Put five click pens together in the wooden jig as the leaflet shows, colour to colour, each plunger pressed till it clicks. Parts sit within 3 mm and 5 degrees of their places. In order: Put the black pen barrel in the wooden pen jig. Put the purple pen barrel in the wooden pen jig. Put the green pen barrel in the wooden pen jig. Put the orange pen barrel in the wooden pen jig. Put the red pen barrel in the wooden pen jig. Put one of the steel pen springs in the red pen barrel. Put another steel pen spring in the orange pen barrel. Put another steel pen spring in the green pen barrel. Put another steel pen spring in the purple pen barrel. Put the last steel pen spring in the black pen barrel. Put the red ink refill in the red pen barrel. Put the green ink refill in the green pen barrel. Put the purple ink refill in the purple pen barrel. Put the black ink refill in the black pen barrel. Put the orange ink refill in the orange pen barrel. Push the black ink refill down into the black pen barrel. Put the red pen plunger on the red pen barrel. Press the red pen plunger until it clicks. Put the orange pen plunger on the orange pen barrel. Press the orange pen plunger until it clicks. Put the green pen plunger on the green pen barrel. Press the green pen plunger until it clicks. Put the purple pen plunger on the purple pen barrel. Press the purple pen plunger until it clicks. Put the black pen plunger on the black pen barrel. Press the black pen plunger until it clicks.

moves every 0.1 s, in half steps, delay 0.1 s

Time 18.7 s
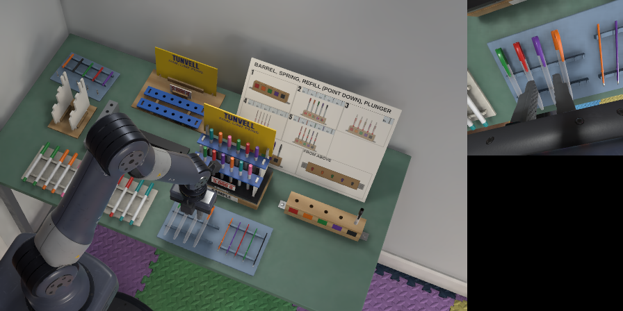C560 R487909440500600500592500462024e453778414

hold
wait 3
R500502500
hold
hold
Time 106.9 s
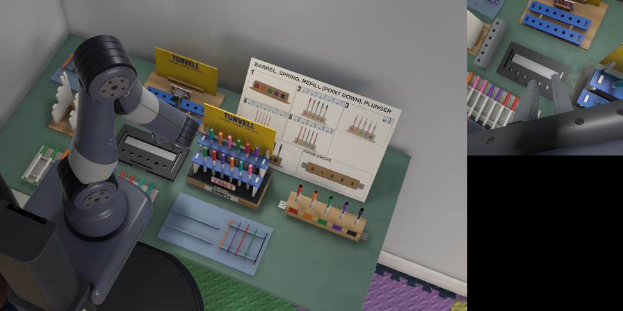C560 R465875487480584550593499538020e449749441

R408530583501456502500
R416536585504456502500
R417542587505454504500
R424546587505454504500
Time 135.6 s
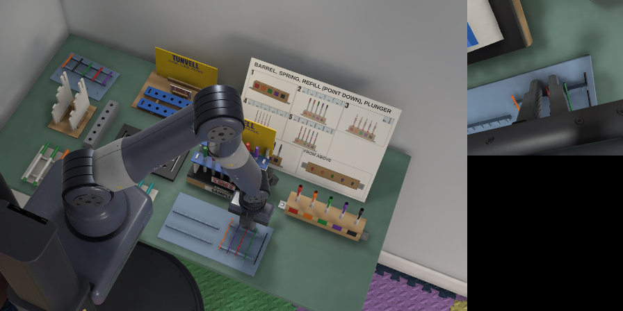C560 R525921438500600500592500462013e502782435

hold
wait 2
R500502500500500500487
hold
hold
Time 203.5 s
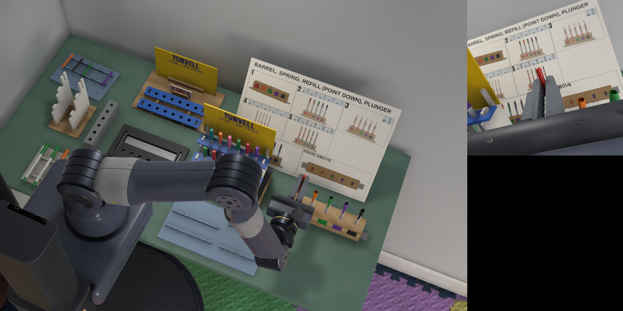C560 R559879455538500592592500462005e510799407

R498502501
R498506501
hold
R499504498
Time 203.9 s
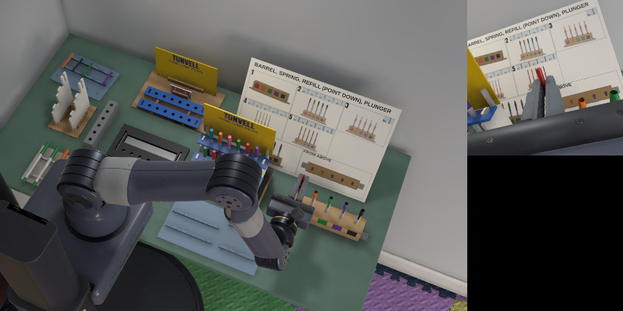C560 R559880455538500592592500462005e510800407

hold
R498500501
hold
hold
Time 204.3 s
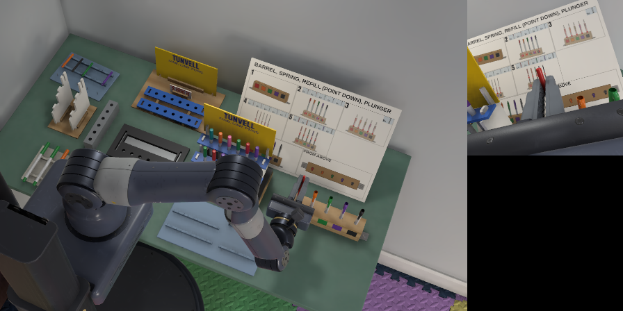C560 R559880455538500592592500462005e511800407

hold
R497510499
R497522499
R500520500
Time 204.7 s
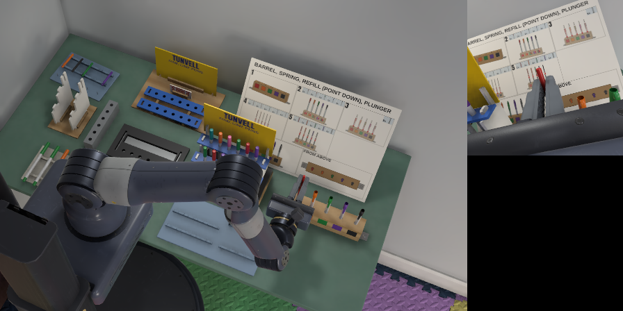C560 R558882455538500592592500462005e511803407

R498512501
R497506502
R497502502
hold
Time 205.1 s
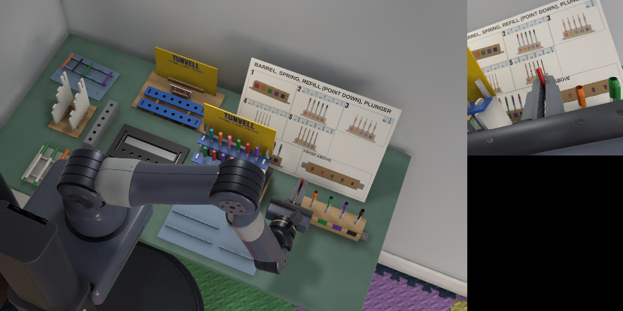C560 R558885455538500592592500462005e512804407

hold
R498498501
R498498501499500498510
R498498501499500498507
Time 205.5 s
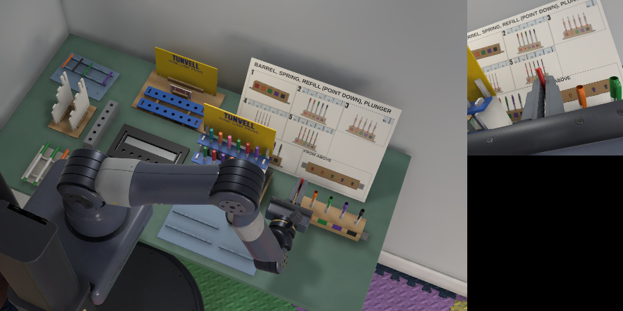C560 R558885455538500592592500462009e512804407

hold
hold
R500496500
R500486500
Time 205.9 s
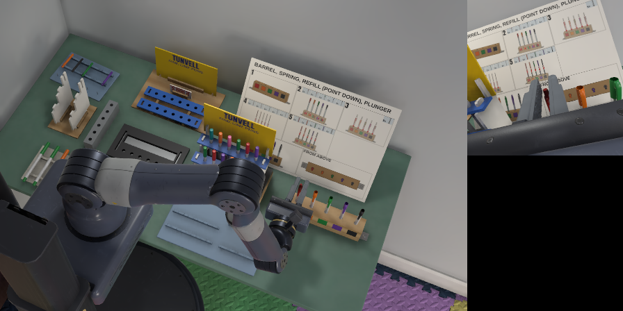C560 R558884455538500592592500462012e512804407

R498478501
R497484499
R497494499
hold
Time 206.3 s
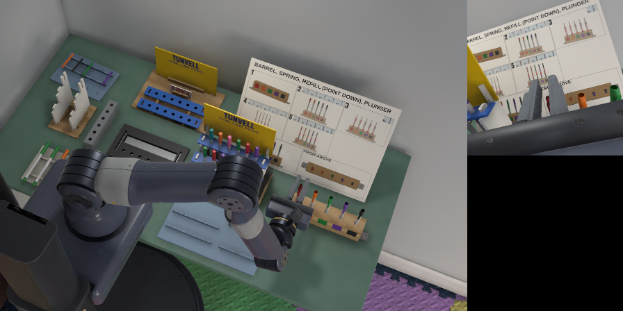C560 R558881455538500592592500462012e511801407

R498498501502500499487
hold
hold
hold
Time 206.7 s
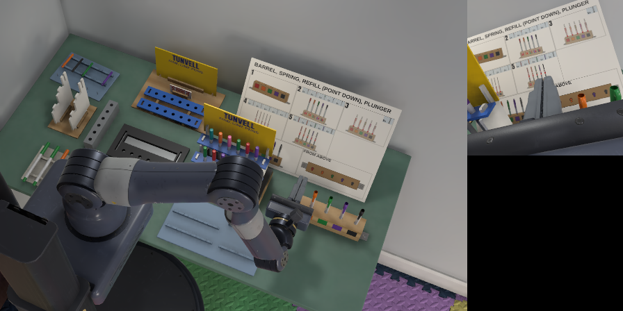C560 R558881455538500592592500462000e511801407

R498500501
R498506501
R498512501
R498512501
R498510501
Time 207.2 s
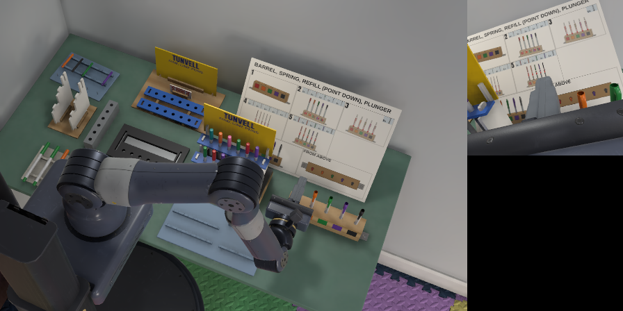C560 R558883455538499592592499462000e512803407

hold
hold
R498500501
R498492497
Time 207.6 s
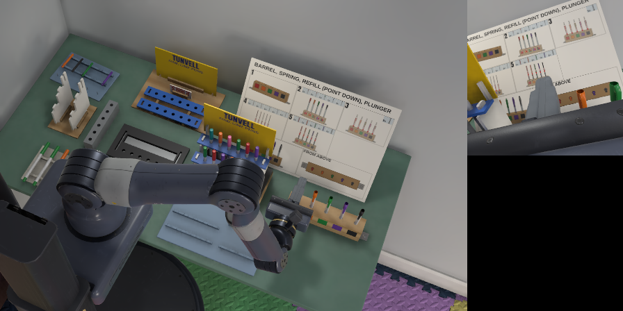C560 R558883455538499592592499462000e512803407

R490488480
R480488463497496502524
R462484453484488505500
R446480451470478509500
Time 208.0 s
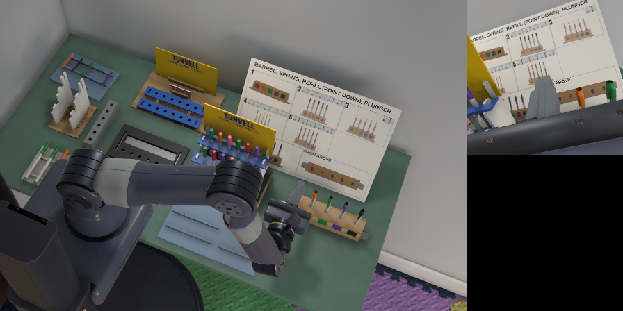C560 R555881449536502593593500464002e508798401

R434478454461470513500
R429478461455464511500
R425476481455458507500
R425474500459452502500
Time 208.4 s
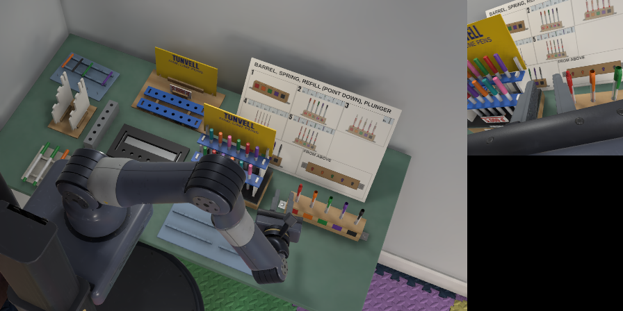C560 R541876440514532594599499486024e497781400

R419472517462446500500
R419472529466442498500
R416468540467436492500
R418466546469434488500
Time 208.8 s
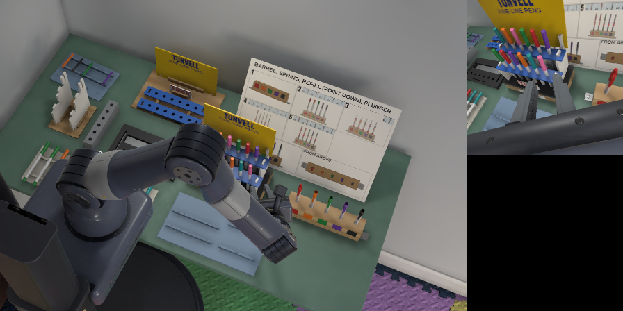C560 R522870445475559577595499531024e488768412

R417464552471432487500
R417464556474430485500
R416464561478428480500
R421464563482430478500
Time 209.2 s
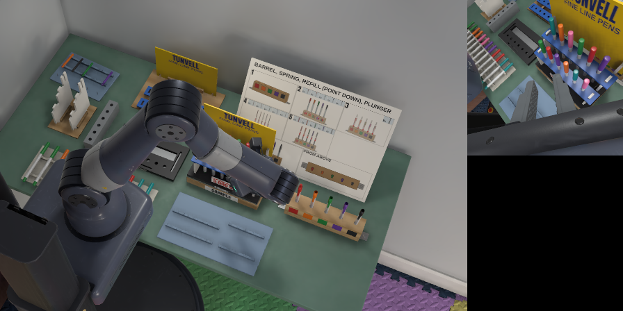C560 R506863455453574548572500570024e474757429

R429466560486434481500
R436470556489438483500
R444472551494444483500
R448476549497448483500
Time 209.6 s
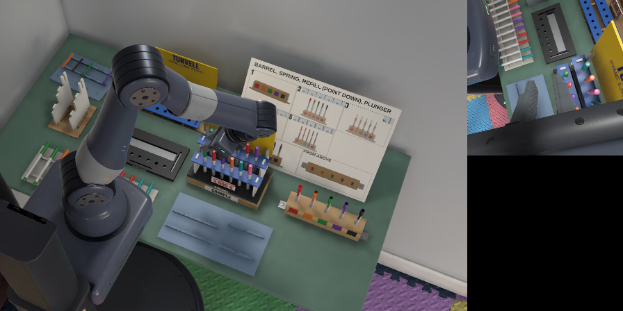C560 R492857468450585516530500595024e459751438

R440476558498440482500
R429476572501426478500
R425480580504418476500
R423488581508412479500
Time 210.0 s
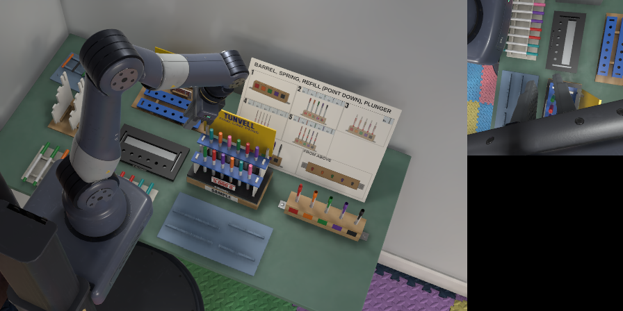C560 R478852481462592492481500598024e446748443

R425496580510412482500
R425502580512412485500
R426510581514410489500
R425518580515408493500
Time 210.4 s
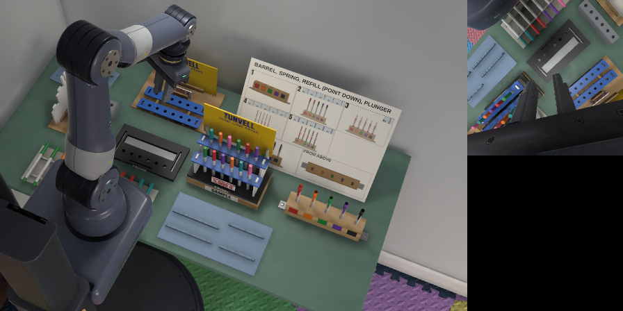C560 R461851499485597481424501565024e438748448

R424524578514408496500
R422530579513406499500
R420540580513404502500
R422546576511404503500
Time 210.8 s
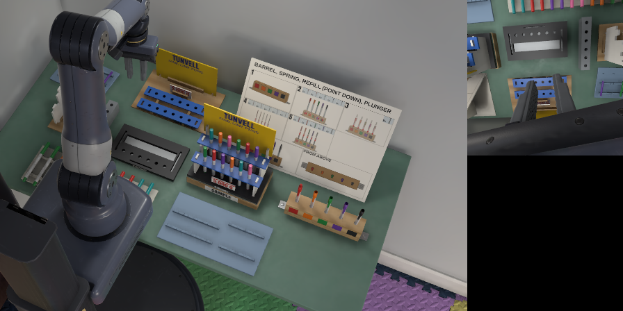C560 R444857516501599486400501499024e433751458

R423552573509404504500
R424558571508404505500
R423566569506402506500
R423570566504404507500
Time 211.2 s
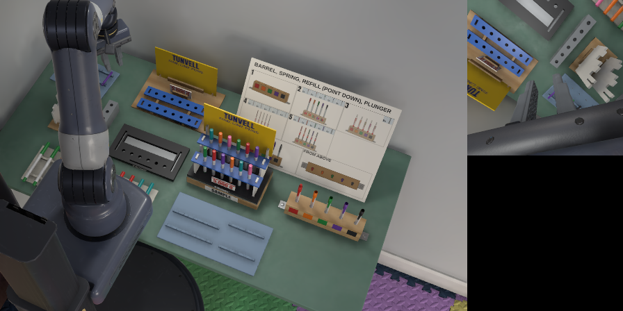C560 R427869532506600494427500432024e426758473

R425574565501404506500
R423576566501402506500
R425574565501402506500
R424574563500402504500
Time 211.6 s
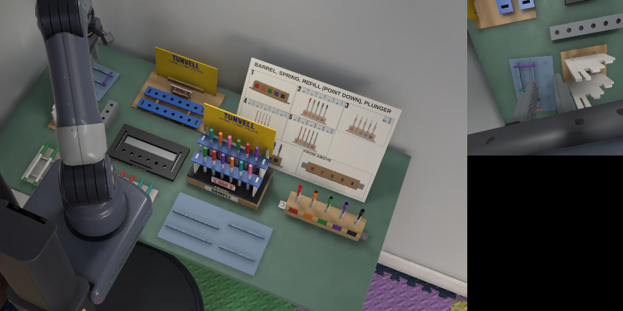C560 R409884547505600499491499400024e417770488

R422576564500402504500
R424576563500404504500
R429572560499406506500
R438566555499414506500
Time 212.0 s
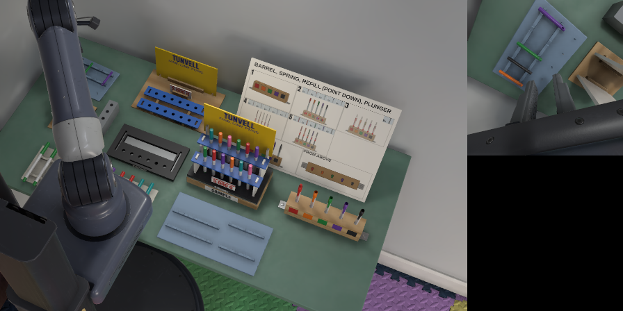C560 R392900561502600500561499420024e407788501

R454548540499438503500
R473530524501462502500
R490514511501482502500
hold
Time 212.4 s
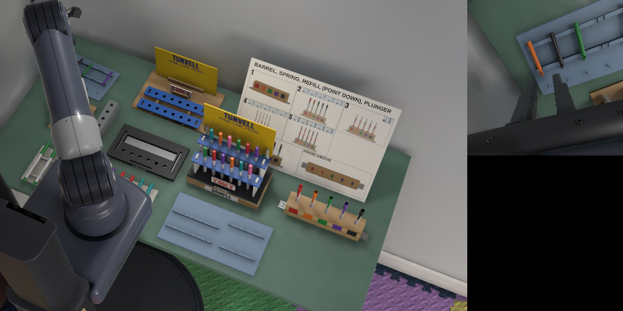C560 R382910568501600500588499452024e403799506

R503498501501500502500
hold
hold
hold
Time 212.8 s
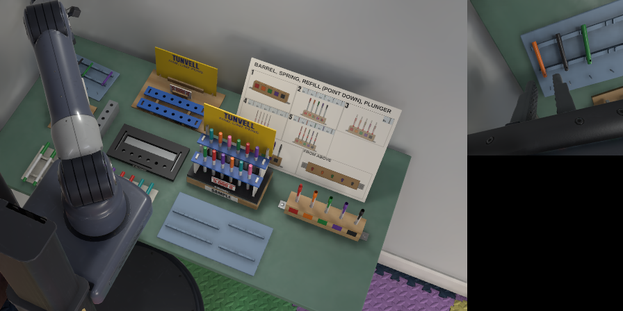C560 R383910569500600500588500452024e403799506

hold
R504498495
hold
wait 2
R506512510500498500493
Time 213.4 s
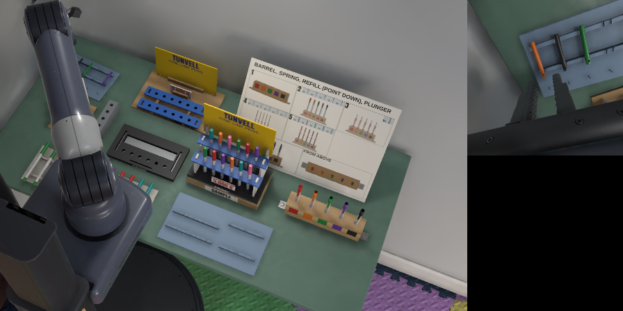C560 R383910568500600500588500452024e403799506

R514524522500496500500
R516536526500496500500
R511540521
R506536510
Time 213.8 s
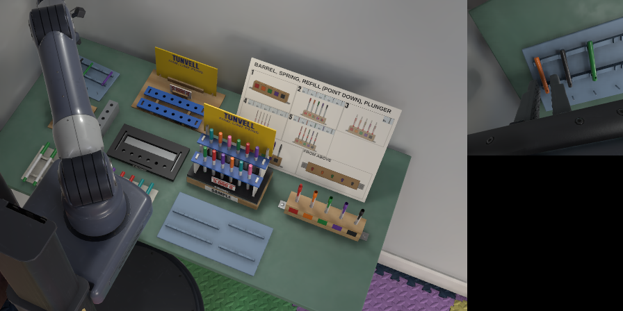C560 R385917574500600500589500454017e404807509

R504528502
R502516499
R501506497
hold
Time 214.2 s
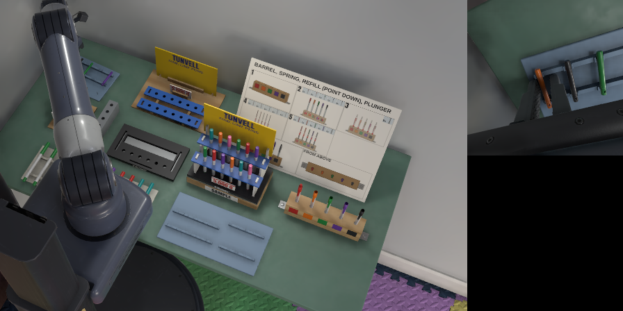C560 R386921574500600500589500454017e404811511

hold
R501500497500498500483
hold
R501500497500500500500
hold
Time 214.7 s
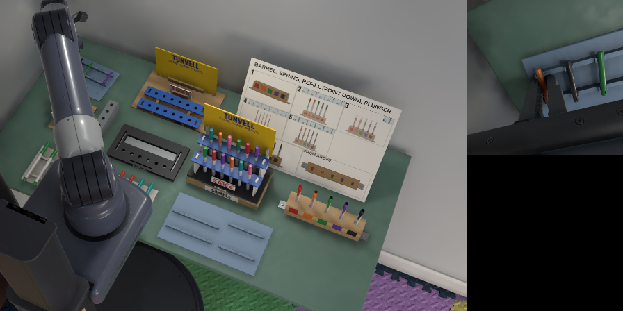C560 R386921574500600500589500455006e404811511

hold
hold
R502482496
R502460496500504500500
R509442492500520500500
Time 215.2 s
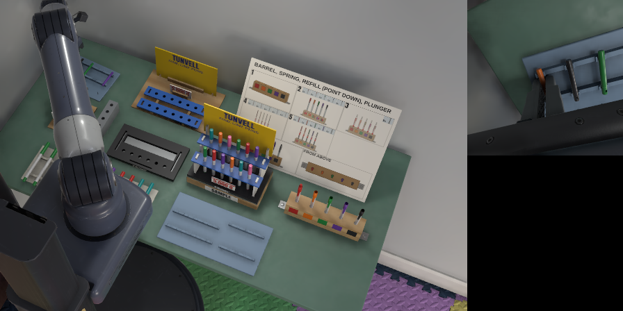C560 R386919574500600500589500455005e405807510

R518438484500542500500
R527430476502568499500
R535422469502588496500
R539422464501596497500
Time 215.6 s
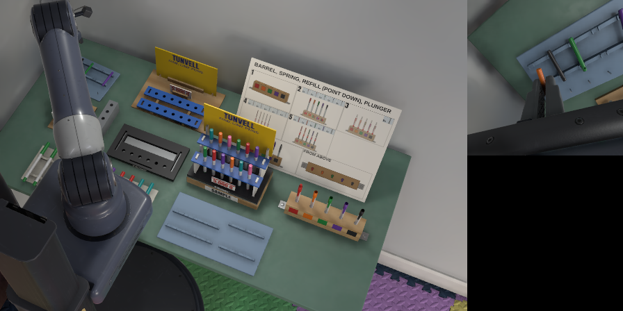C560 R390905571501600501565500424005e408793504

R544420461501600497500
R550426455500600496500
R552434447499598494500
R558440438497600492500
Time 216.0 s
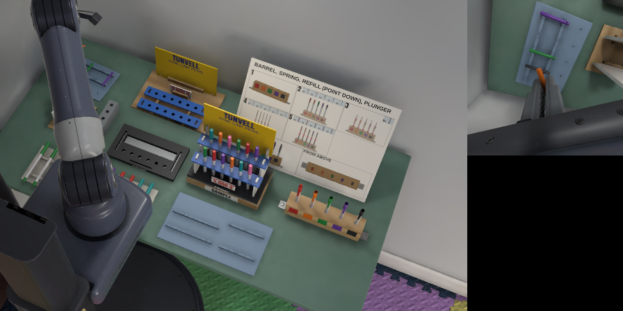C560 R400889562504600500496500400005e414778495

R564446432497598492500
R569450425495600491500
R573454420493600493500
R575458416491598494500
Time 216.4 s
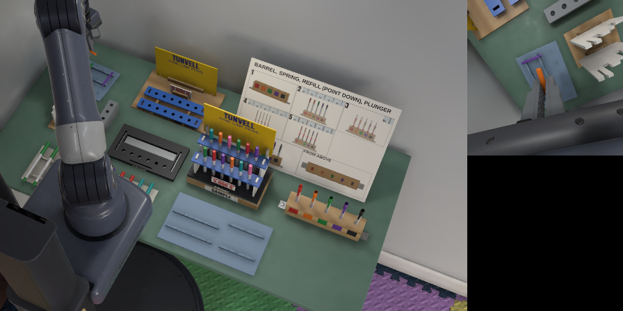C560 R414878547507599493429500429005e421766484

R574460414490596495500
R575464412486596497500
R578466409487598498500
R575468409487596501500
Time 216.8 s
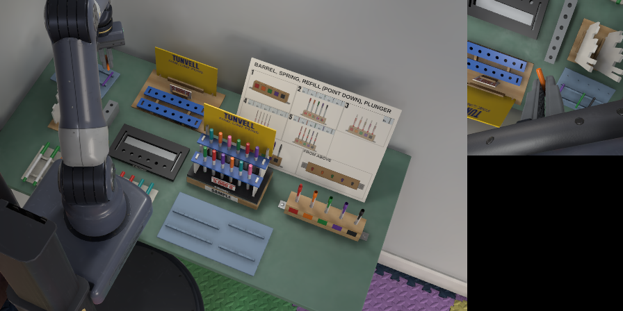C560 R430870528501598482400500494005e430758472

R576468406488596503500
R573472413489590505500
R567476421490582506500
R552482440493564504500
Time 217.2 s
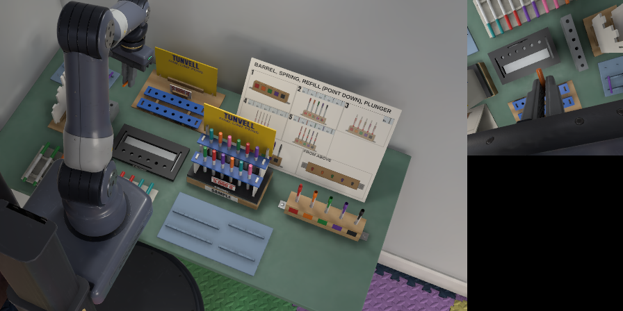C560 R446864509484596479420499560005e439752459

R544484449495552503500
R551484442494558506500
R565482430495574510500
R574480422494584513500
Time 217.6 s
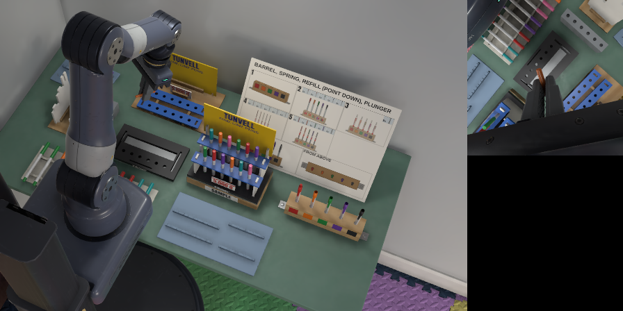C560 R457860497470594486456500590005e443749448

R580482420495588515500
R584484422499588517500
R585488429503586517500
R587492432506584517500
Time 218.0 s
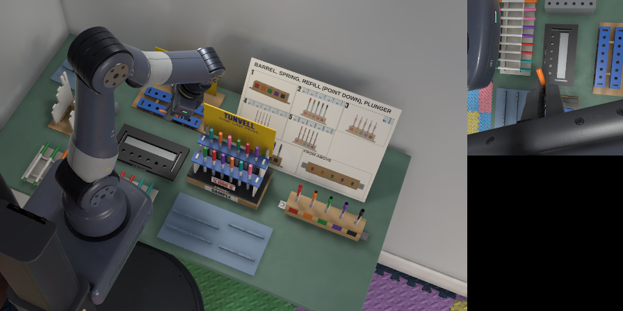C560 R474856480456589510520499598005e448748438

R591494434508582521500
R594498439513578520500
R596504446518574517500
R597508452521572515500
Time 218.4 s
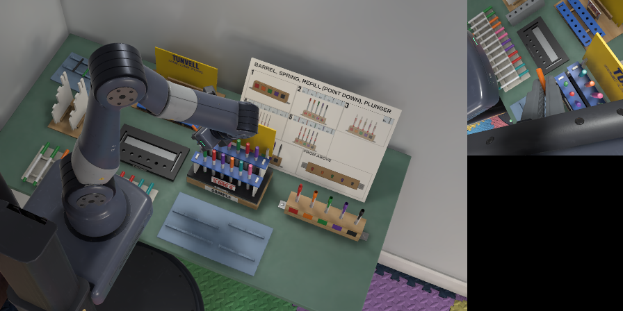C560 R494855466459580544573500568005e459751430

R599514455526568515500
R602522463531564512500
R605528468537560510500
R607534476544552506500
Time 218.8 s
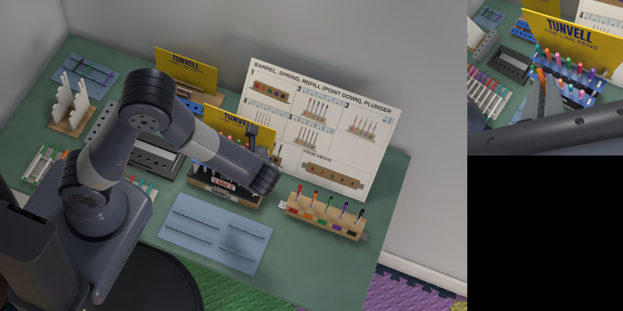C560 R515858457481564575597501524005e475758419

R607542483546548502500
R603546488546544498500
R602548491546540495500
R603548488546540490500
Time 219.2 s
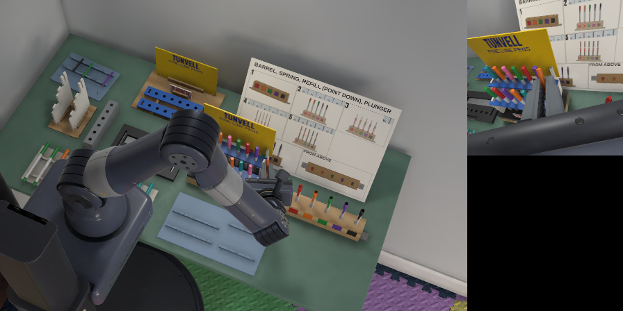C560 R538867453510534594599500490005e495777408

R599546488545538489500
R580536488538532489500
R557528493526524489500
R529514498513514494500
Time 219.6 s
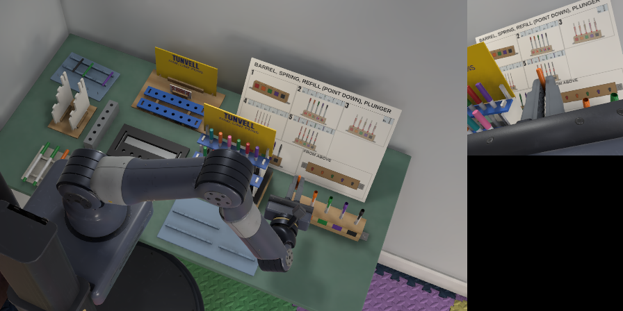C560 R558875450535504594594501465005e508797404

hold
hold
hold
R499500503
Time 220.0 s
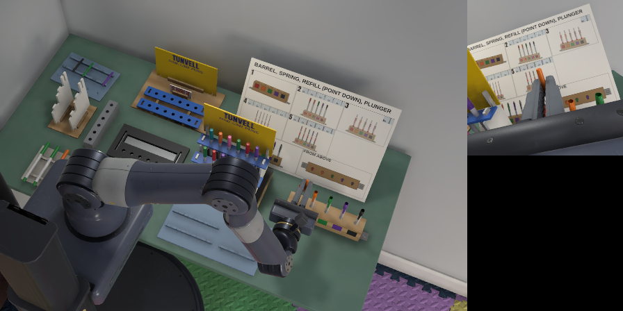C560 R560877450538500592592500462005e509798404

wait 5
R497500502
R496500505
hold
R498498501
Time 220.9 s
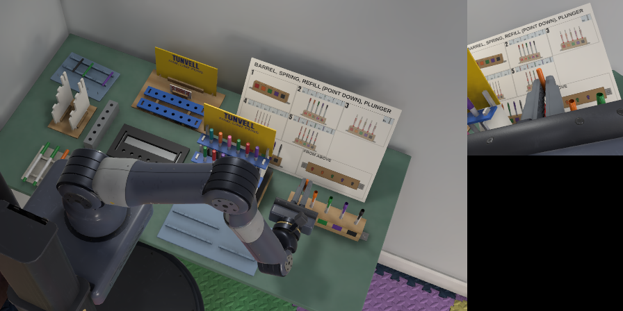C560 R560877450538500592592500462005e509798404

hold
R500498500
R515500502
R530502503
R535504504
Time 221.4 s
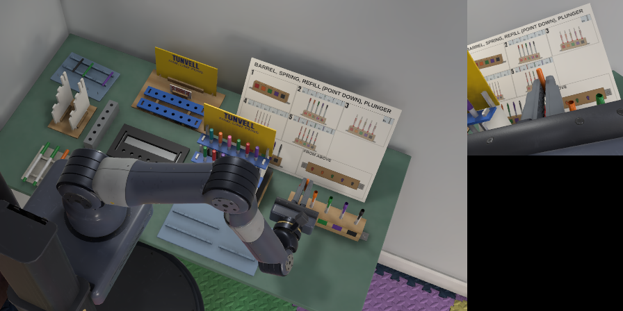C560 R562877451538500593593500462005e510799405

R533506503
R520512502
R506516501
hold
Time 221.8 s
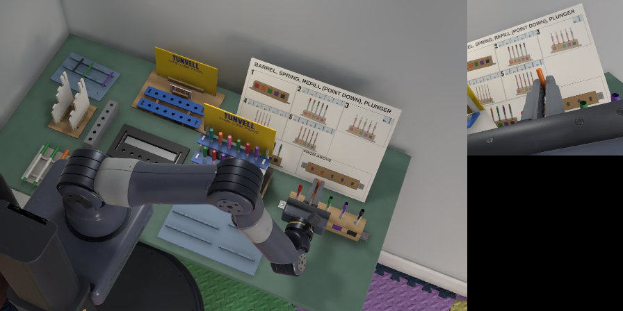C560 R568879451538500593593500462005e511803406

hold
hold
hold
R497512499
R497524499
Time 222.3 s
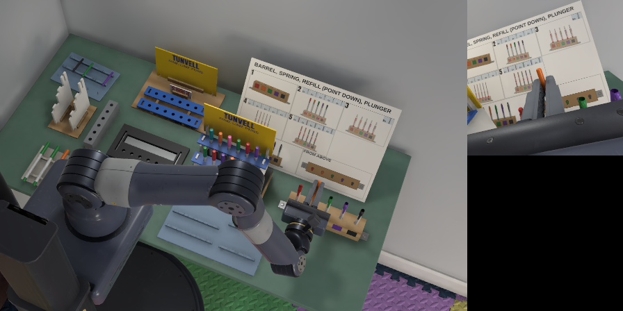C560 R568881451538500592592500462005e512804405

R500522500501500497500
R498512501501500497510
R498504501500500500507
hold
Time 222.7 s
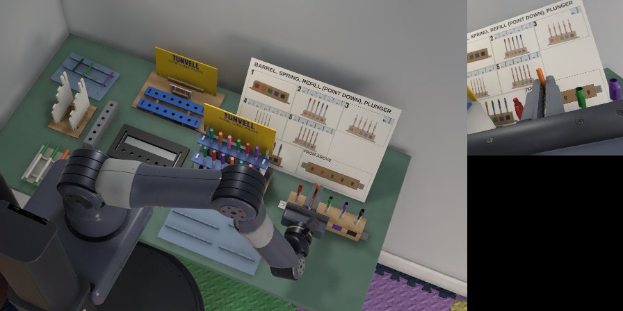C560 R568884451538500593593500462012e513808405

R498500501
R498498501
R498488501
R498476501
